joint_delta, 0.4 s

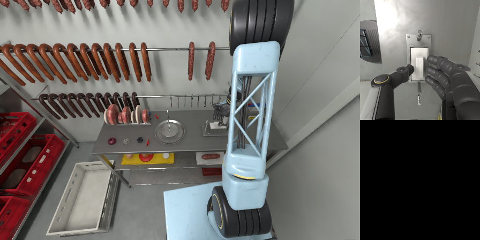R joints 5 31 -23 119 36 38 -45, 590 -183 119, 6 16 -99, 98 -18 3, 29, tips 0 -27 175, 30 25 178, 0 26 178, -30 25 178. Torso joints 588. Camera 17 190 856, 64 -11 -76, -16 -99 0

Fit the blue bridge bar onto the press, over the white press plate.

R422440448498483536698516t500490500i500509500m500508500r500510500
